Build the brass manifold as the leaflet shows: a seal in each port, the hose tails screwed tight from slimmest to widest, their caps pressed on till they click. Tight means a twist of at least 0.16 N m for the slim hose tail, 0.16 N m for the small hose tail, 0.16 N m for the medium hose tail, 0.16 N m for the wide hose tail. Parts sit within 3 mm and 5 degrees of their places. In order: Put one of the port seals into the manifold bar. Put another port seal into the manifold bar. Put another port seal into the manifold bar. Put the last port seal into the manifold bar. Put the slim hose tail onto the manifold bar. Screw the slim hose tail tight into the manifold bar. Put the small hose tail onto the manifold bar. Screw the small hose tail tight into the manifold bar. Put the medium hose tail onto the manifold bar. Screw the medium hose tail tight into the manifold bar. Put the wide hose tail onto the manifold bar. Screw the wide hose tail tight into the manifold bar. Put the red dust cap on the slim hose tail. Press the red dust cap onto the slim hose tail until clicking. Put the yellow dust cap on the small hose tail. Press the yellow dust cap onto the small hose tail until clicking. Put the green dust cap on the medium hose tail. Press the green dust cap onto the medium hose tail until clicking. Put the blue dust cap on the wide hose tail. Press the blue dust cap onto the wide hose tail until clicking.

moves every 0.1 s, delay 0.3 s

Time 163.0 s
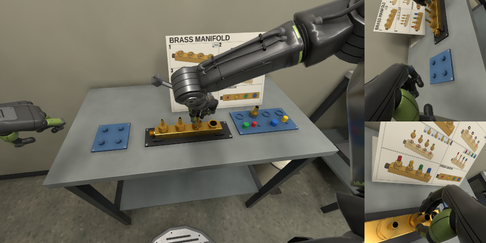C548 R515595341500600499534501594021t515529624i523565626m506565626r490541562l479539557e578514305 L410580310477593530420500440022t517479606i517427607m506457574r490460566l479461560e367546217 E493547

R501499500501456501500r500500502e530507485
R501500500500462501500
R501499500499464501500r500499501
R501498500500466501500e516518498
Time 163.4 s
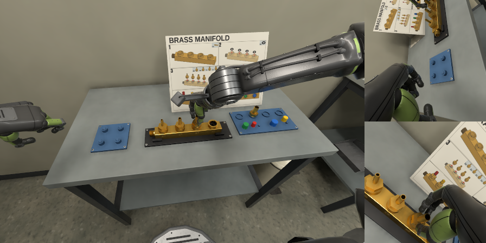C548 R514595340501600500459501591020t515529624i523565626m506564626r490541565l478539559e595518299 L409580310477593530420500440022t517479606i517427607m506457574r490460566l479461560e367546217 E493547

R501499501501468501500e517532503
R502499500500467501500e514542507
R502499500500464500500e507545510
R502499500500461500500
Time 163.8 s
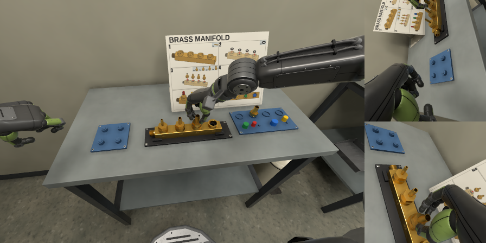C548 R514595341501600500419500559020t515529624i523565626m506564626r490540566l478539559e602526298 L409580310477593530420500440022t517479606i517427607m506457574r490460566l479461560e367546217 E493547

R501500499500457500500
R500499499501451500500
R500499499501447500500
R500499499500446500500
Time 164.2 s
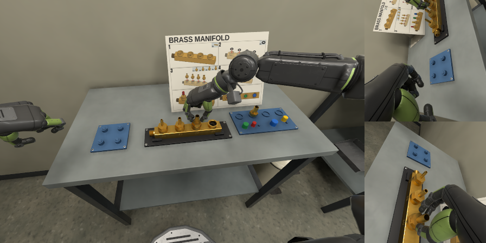C548 R515595341501600500400501508020t515529624i523565626m506564626r490540566l478539559e601541303 L409580310477593530420499440022t517479606i517427607m506457574r490460566l479461560e367546217 E493547

R501500499500445500500e452506524
R501500499500445500500
R501499499501445499500e450499516
R501500499501446499500e453494511
